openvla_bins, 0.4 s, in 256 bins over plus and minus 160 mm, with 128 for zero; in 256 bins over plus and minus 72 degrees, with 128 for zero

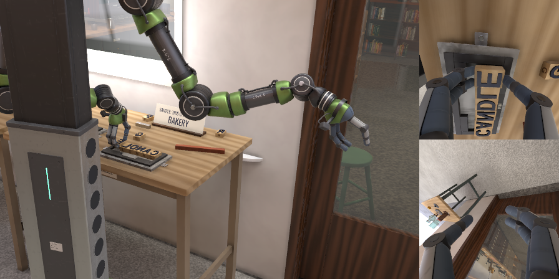R 449 11 1372, 54 81 23, -56 14 82, 57, tips 0 -38 146, 12 37 146, -12 36 147. L -379 7 1890, -1 90 44, 49 -38 78, 45, tips 0 31 145, 12 -31 146, -12 -31 146. Base. Camera 795, 3 -92 -39

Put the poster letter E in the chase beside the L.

128 128 128 128 128 128 115 128 128 128 128 128 128 128 128 128 128 132 132 128 128 128 61 128 128 128 128 128 128 128 128 128 128 128 128
